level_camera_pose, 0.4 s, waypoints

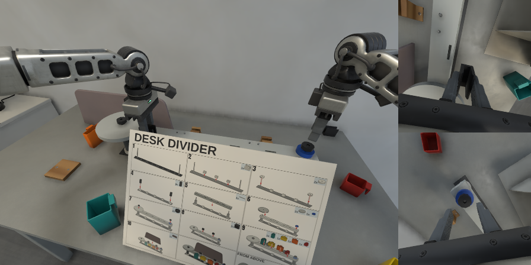R 323 289 375, 0 100 0, -58 0 -82, 47. L -160 326 425, -1 100 0, -22 0 -97, 23. Base. Head 14 38. Camera 1249, 0 62 79, 100 0 0
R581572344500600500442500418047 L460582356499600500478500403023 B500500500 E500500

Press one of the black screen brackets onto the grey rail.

L477582364500600500477500403015 E499500
